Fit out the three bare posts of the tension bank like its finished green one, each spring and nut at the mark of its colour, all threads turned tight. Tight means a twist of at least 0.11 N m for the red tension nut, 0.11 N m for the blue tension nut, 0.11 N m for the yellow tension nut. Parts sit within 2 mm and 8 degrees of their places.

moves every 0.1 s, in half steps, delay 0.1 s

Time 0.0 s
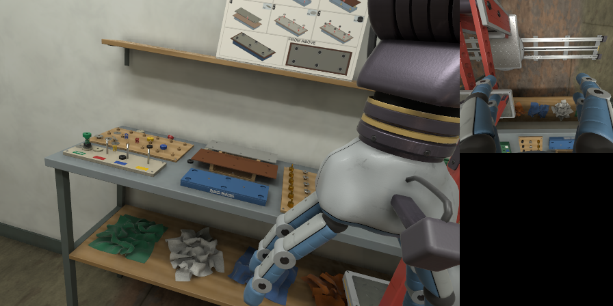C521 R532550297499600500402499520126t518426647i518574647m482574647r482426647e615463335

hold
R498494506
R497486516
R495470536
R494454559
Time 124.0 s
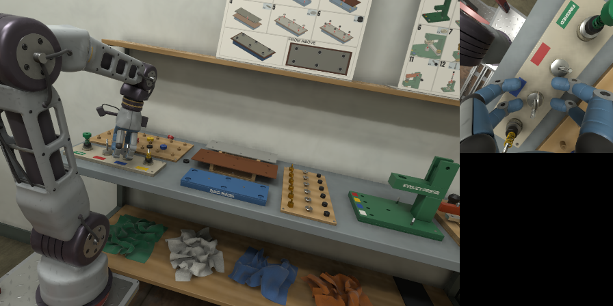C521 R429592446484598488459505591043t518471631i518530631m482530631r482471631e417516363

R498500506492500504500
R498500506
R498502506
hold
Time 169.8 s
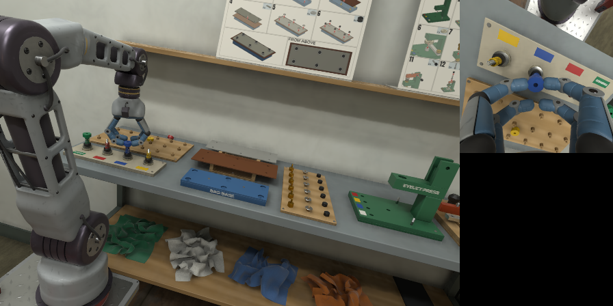C521 R432584452501600500403501477019t518482630i518517631m482511629r482489629e418517358

R515502500500590500500r500499500
R518500497500614500500i500495498
R516500495500616500500
R515502492500616500500
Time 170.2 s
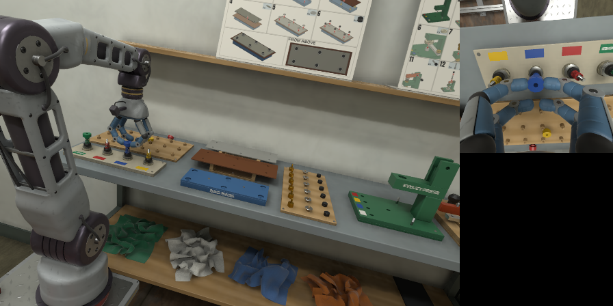C521 R435584451500600500411500545019t518482631i518517631m482512629r482488629e417517359

R514502490500614500500
R511502487500614500500
R507502483498616499500i500494498r500501500
R506500483498616499500
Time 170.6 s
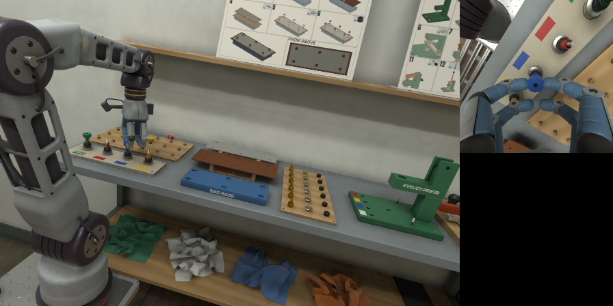C521 R438584449500600500461500592019t518482631i518517631m482512629r482488629e416517358

R501500484500608500500m500499500
R499500489500570500500
R499502496500530500500
R500502500
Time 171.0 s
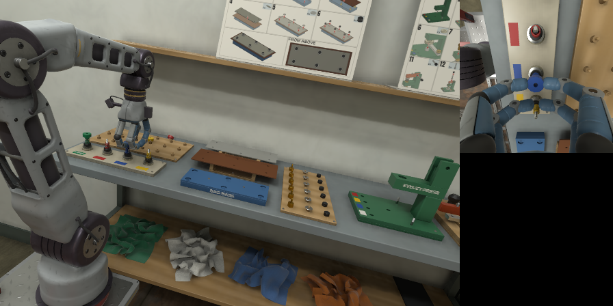C521 R438584446500600500522500598019t518482631i518517631m482511629r482489629e415518355

hold
Rt500503499i500495497m500501500r500499500
Rt500501500i500497499
R497502501t500501500i500500501m500499500r500501500
R494500513t500499500i500501500m500501500r500499500
R485500533i500501500
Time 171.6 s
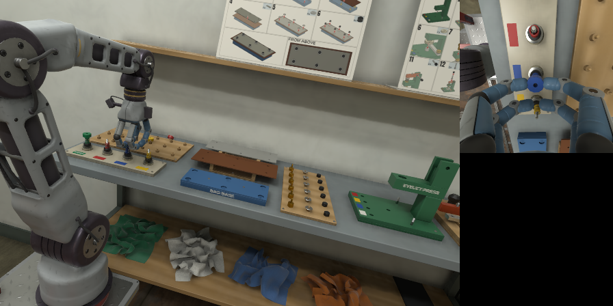C521 R438584447500600500522500598019t518481631i518517631m482511629r482488629e415518355

R472500535t500500499m500502500r500498500
R455502515t500503498i500502500m500502500r500498500
R458502480t500500499i500504500m500504500r500496500
R471500453t500498500r500495501
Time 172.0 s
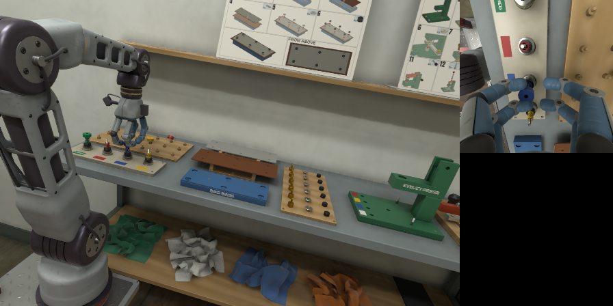C521 R433584450501600500521500598023t518480630i518518631m482513629r482487628e418517356

R496498455r500493501
R535500476
R544502508r500499500
R531502541
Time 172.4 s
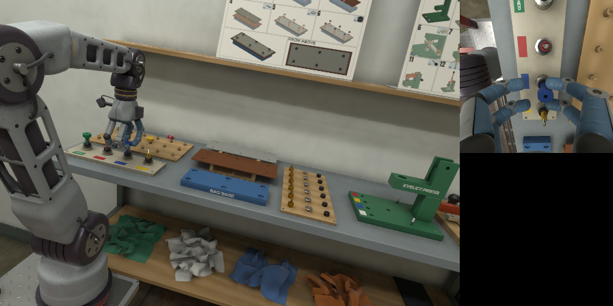C521 R434584444500600500521500598028t518477631i518522631m482519630r482482629e415519351

R499500548i500497499
R464500535t500501500m500503501r500498501
R452500506t500505499
R460502468t500504499
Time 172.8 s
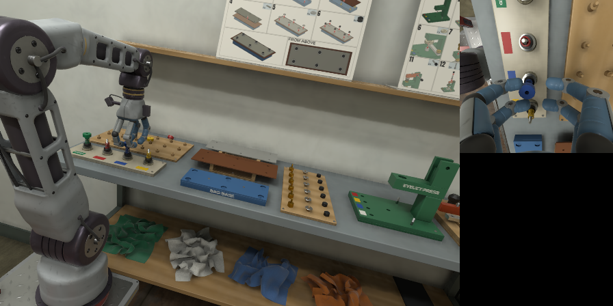C521 R434584451501600500521500598028t518477631i518521631m482517629r482482629e418517358

R475500452t500501500
R506498456r500493503
R543500482
R547500517m500495498r500499500
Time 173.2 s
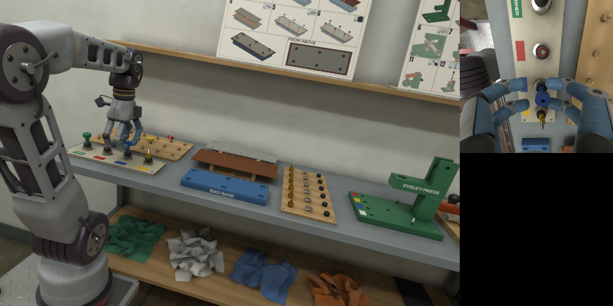C521 R433584444500600500521500598026t518479631i518521631m482522631r482480630e415519351

R526500542
R489502549
R459500529m500501500
R449502496t500506498
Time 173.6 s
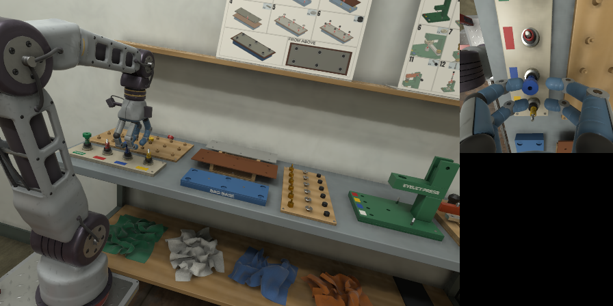C521 R436584450500600500522500598031t518474632i518521631m482520629r482480630e416517358

R466500462
R495500450t500501500
R531500464
R549500491t500499500m500496499
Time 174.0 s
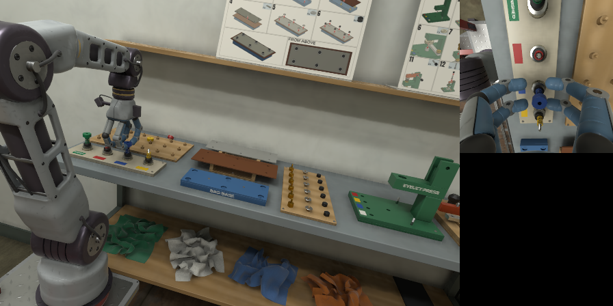C521 R431584446500600500521500598026t518479630i518521631m482524631r482479630e418519352

R540500525m500496499
R516500547m500498500
R482502544m500499500
R453502521r500500501
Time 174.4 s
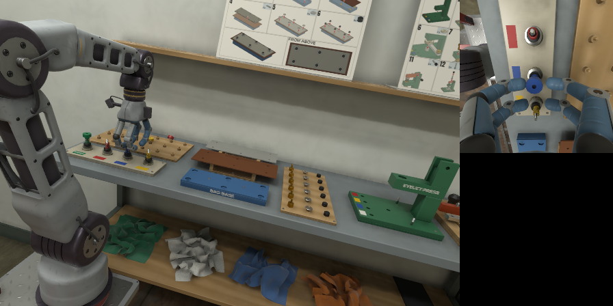C521 R437584450500600500522500598032t518473632i518521631m482520630r482480630e417517358

R454502487t500506499
R470500457
R505500453t500501500
R539500469
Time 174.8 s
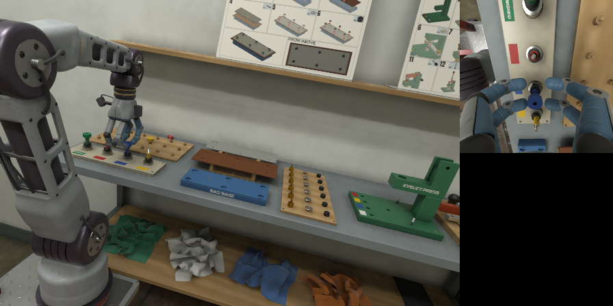C521 R430585447500600500522500598026t518479630i518521631m482521630r482478631e419518354

R549502499m500494499
R537502535
R508502547
R472500541
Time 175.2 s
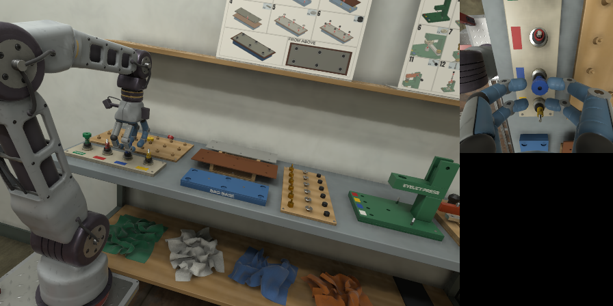C521 R437585447500600500522500598027t518479630i518522631m482521630r482479631e415518355

R453500514
R455502477t500505499
R477500455t500501500
R515500454
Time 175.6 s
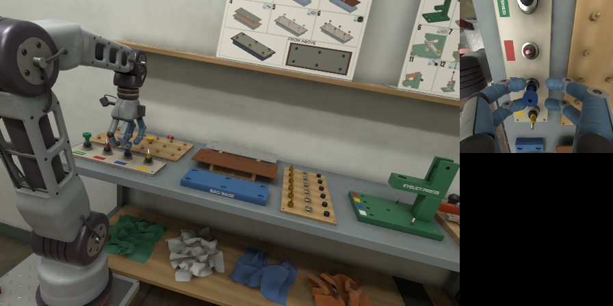C521 R430585448500600500522500598026t518479631i518521631m482521630r482478631e418518353

R541500476m500498499
R549500510
R532500538
R499502550i500497499
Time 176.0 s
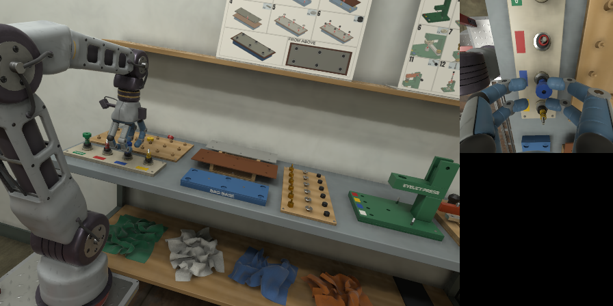C521 R437585446500600500522500598027t518479631i518522631m482521630r482479631e415518356

R466502535
R450502505
R461500471t500504499
R484498451t500501499
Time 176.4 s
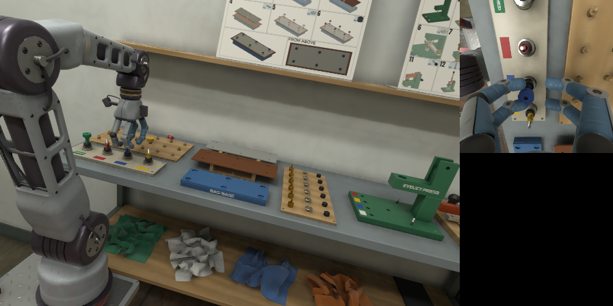C521 R433585450501600500522500598026t518478631i518521631m482521630r482477631e418517358

R522500457r500502499
R548500482t500499500
R545502517m500494499
R528502545m500498500
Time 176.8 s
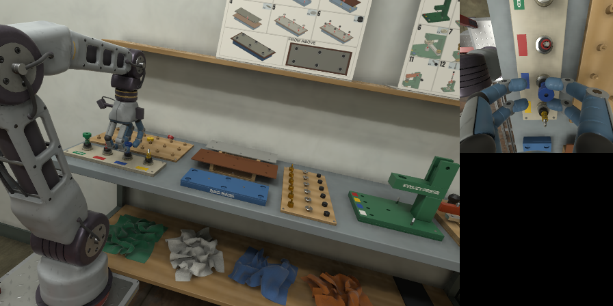C521 R434585444500600501522499598027t518479630i518523631m482523631r482479631e415519351

R491502548
R457500528
R452500499t500507498
R466500462t500503499
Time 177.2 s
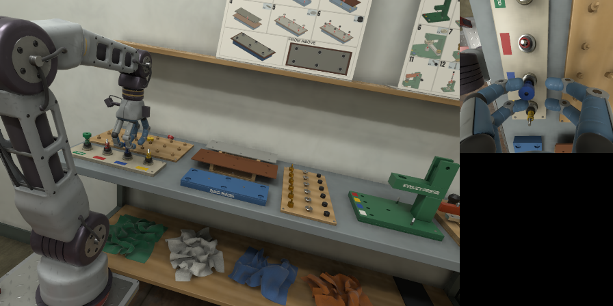C521 R433585451501600500522500598027t518478631i518521630m482521631r482477631e418517357

R496500455t500501500
R531500462
R547502490
R542502526
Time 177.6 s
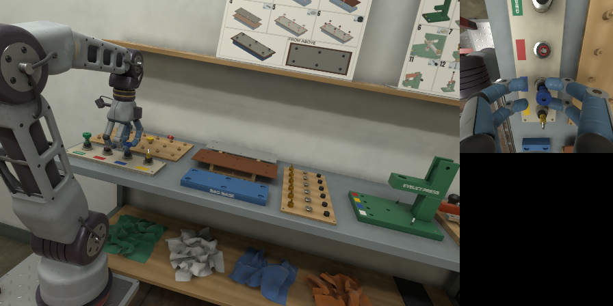C521 R432585444500600500522500598025t518479631i518521630m482524632r482479630e416519351

R519502544
R481500546
R455500521
R451502489
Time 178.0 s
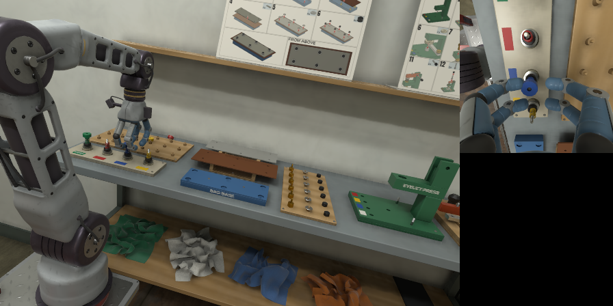C521 R434585451500600500522500598029t518476632i518521630m482521631r482479630e418517358

R469500459
R503500451
R535498469
R548500501
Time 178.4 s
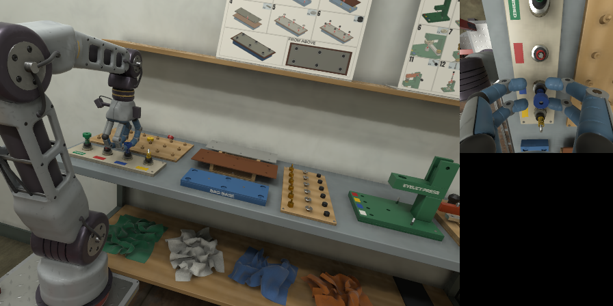C521 R431585445500600501521499598025t518479631i518521630m482526632r482479630e417519351

R539500523
R527502515
hold
R500500500
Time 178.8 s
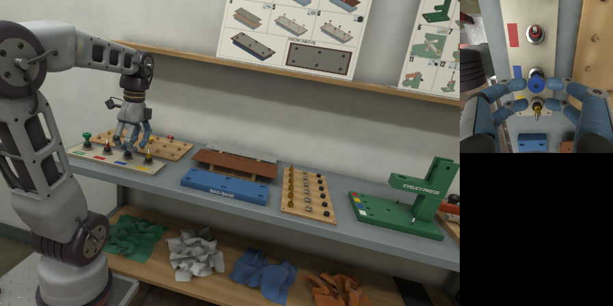C521 R438585446500600500522500598026t518479631i518521631m482521631r482479630e414518355

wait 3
R500498500t500503500i500497500m500496500r500503500
Rt500504500i500495500m500495500r500505500
Rt500504500m500495500
R500500500500506500500t500499500i500495500m500495500r500505500
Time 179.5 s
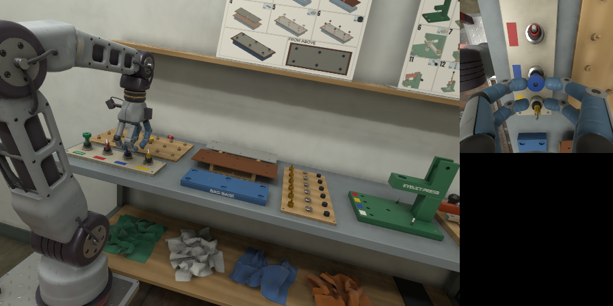C521 R438585446500600500522500598021t518481631i518519631m482518631r482481630e415518355

R497502495500540500500t500501499i500497499m500497499r500502499
R495502490500578500500t500506496i500490495m500491495r500508496
R492500487498600499500t500512493i500484490m500486490r500514491
R490500486498604499500t500513493i500482489m500486491r500515491
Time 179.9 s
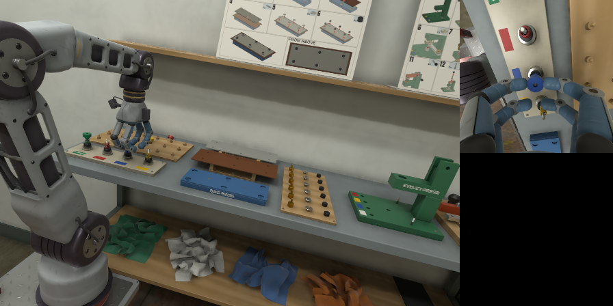C521 R437585445500600500554500584020t518481631i518517630m482511628r482488628e414518353

R489500488500604500500t500514493i500480489m500489494r500512494
R486498491500606500500m500492497r500509497
R485498495500606500500t500512494i500481491r500508497
R484498497498606499500t500511494i500483491m500493497r500506497
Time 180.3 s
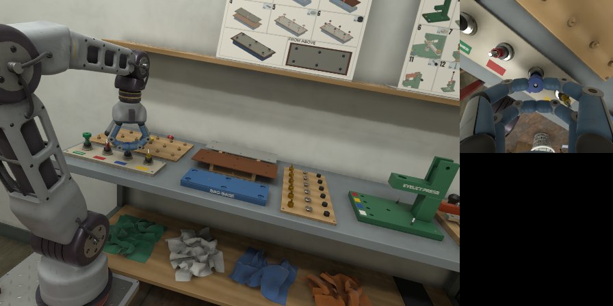C521 R435585443500600500594500535017t518483630i518516630m482506625r482494626e415519351

R484500499500606500500t500509496i500485493m500496499r500504498
R486500504500600500500t500508496i500488494m500498500r500502499
R491500503500566500500t500506497i500490495m500500501r500499500
Rt500506497i500491496m500502501r500498500
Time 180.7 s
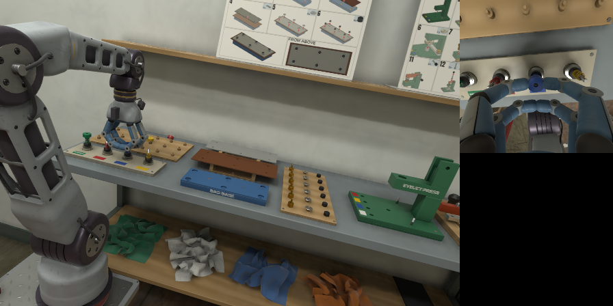C521 R432585443500600500591500459018t518483631i518517631m482506627r482494627e417519350

Rt500505498i500492497m500503501r500498501
Rm500503501r500498501
hold
R499502497500512500500m500500501
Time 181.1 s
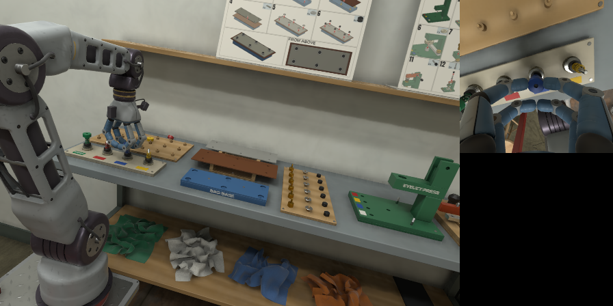C521 R432585444500600500589500454019t518482631i518517631m482509628r482491628e417519350

R496502501500532500500i500491496m500499500r500501500
R493500502498548499500t500507496i500490495m500498499r500502499
R491500501498554499500
R492502499500544500500t501506497
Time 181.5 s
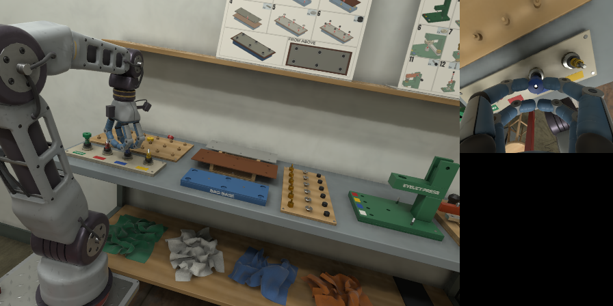C521 R431585444500600500576500435018t518483631i518517631m482508628r482492628e418519351

R494500500500524500500
R498500499500508500500
hold
hold
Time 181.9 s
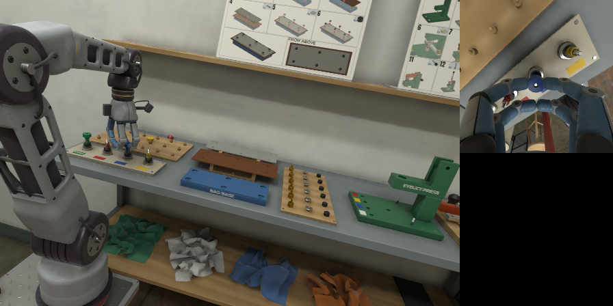C521 R430585444500600500565500424018t519483631i518517631m482508627r482492627e418519351

Rt500504498i500493497
R500498500t500501499i500497499
Rt500499500i500500501m500501500r500499500
Ri500501500
Rt500499500m500502500r500498500
R500498500500498500500i500501499m500502500r500498500
R499488504503492499500t500497499i500503499m500504500r500496500
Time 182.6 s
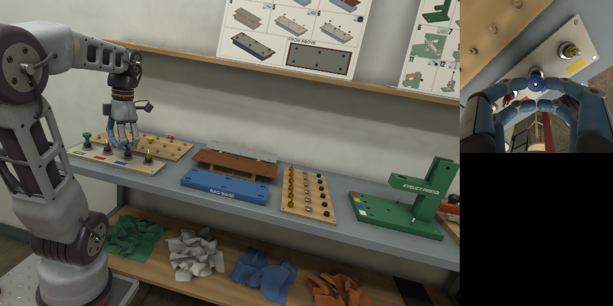C521 R430585444500600500565500424022t519481631i518518632m482509627r482491627e418519351

R500476506503480497500t500494499i500507499m500510501r500490501
R500466515508460494500t500495500i500508499m500512502r500489502
R501466523511444491500t499498500i500505500r500490503
R504476539516432490500t499501500i500501500m500506502
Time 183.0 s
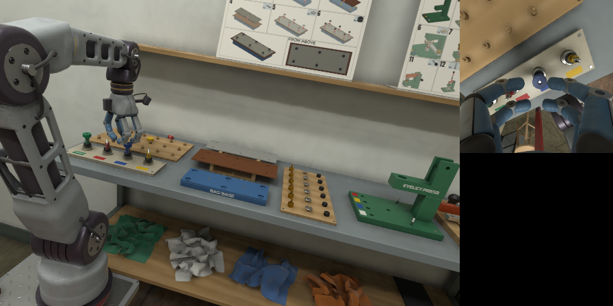C521 R430579447503600504579500438033t519475631i518525630m482518629r482482629e418519351

R507490551517426493500i500497500
R509500570518424495500t500501500m500502501
R512502588518424497500r500499500
R515508610519422500500
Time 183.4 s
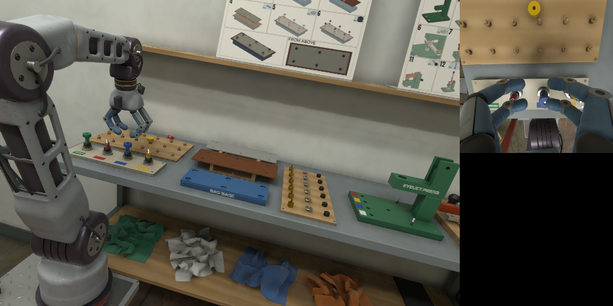C521 R432577459502599517599500485031t518477631i518523630m482522630r482478630e419518353

R518514626520424502500
R522530635520428504500
R520542633518434504500
R517542604513450504500
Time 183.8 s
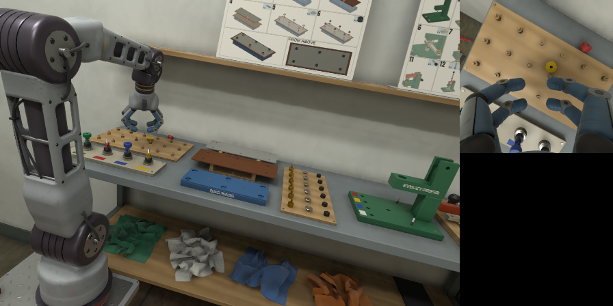C521 R435583488487596527591501542030t518477631i518523630m482523630r482477630e421513380

R512530569511468504500
R506514533508484502500
hold
R499500502
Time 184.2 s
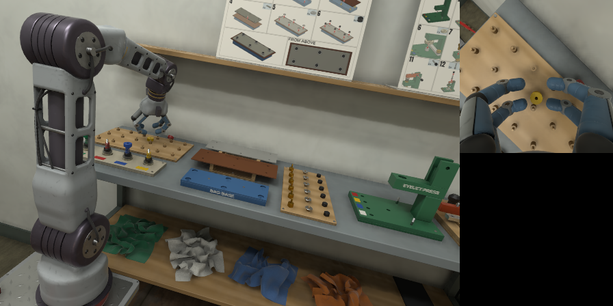C521 R436586497481594529583500555030t518477631i518523630m482523630r482477630e423513389

hold
hold
R499512497
R497522497
R498528499
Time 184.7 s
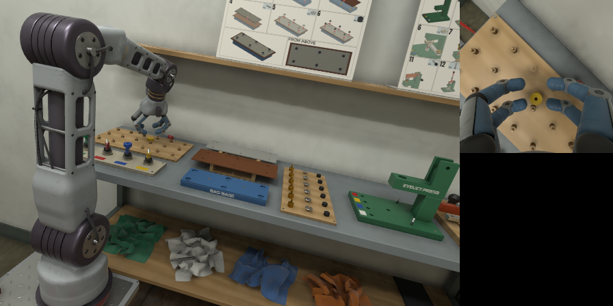C521 R436587497481594529584500555030t518477631i518523630m482523630r482477630e423513389

R499526502
R500520500
R500512500
R500506500
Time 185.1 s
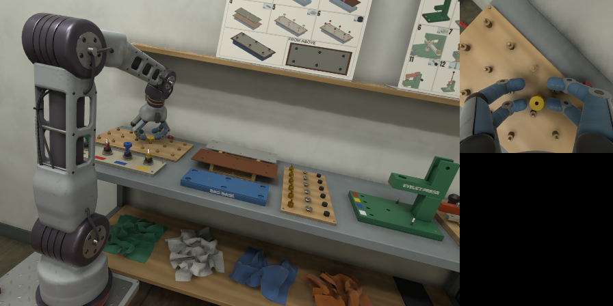C521 R436592497481594529584500555030t518477631i518523630m482523630r482477630e423513390

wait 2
Rt500502500i500498500m500499500r500502500
R500502500t500505500i500495500m500495500r500505500
hold
Rt500504500i500495500m500495500r500505500
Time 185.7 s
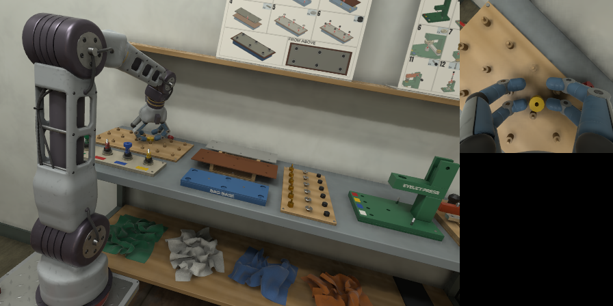C521 R436593497481594529584500555026t518479631i518521630m482522630r482479630e423513390

Rt500503500i500496500m500495500r500504500
Rm500501500r500499500
Rt500500499i500499500m500499500r500501500
R500498500i500498499m500496498r500504498
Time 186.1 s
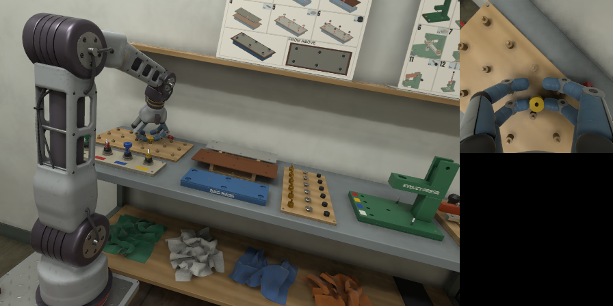C521 R436593497481594529584500555016t518483631i518516630m482519631r482481631e424513390

R500494500t500502498i500494497m500492496r500509496
R501486498498498499500t500505497i500491495m500489494r500512494
R501476490499488497500m500489495
R504464480499476491500t500502499
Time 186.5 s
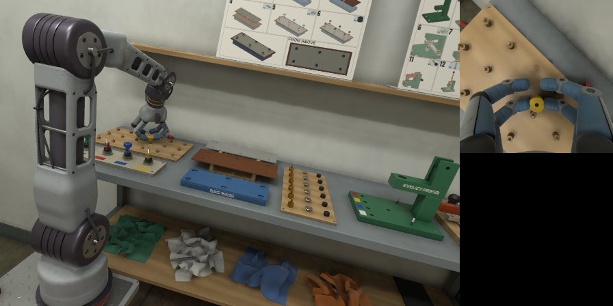C521 R436591497481594528583500556007t518486628i518510627m482518630r482483630e423513390

R509446465497454484500i500499500
R512438449494434479500m500490496r500509496
R515450440495420477500t500499500i500501501m500491496
R514474435492414479500t500498503i500508505m500497501r500502501
